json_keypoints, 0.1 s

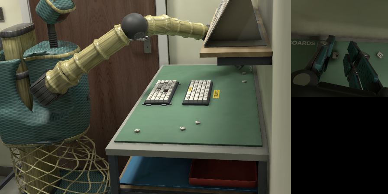R 998 68 66, 71 -27 -65, -35 -94 0, 30. Base. Camera 805 -1936 600, -14 93 -33, 99 13 -7
{"arm": {"points": [912.4, 99.9, 143.1, 1006.8, 91.1, 65.5, 989.3, 44.2, 65.6]}, "base": [0.0, 0.0, 0.000]}

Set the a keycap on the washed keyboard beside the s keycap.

{"arm": {"points": [917.0, 96.0, 140.4, 1010.4, 90.2, 61.3, 994.1, 43.0, 61.3]}}
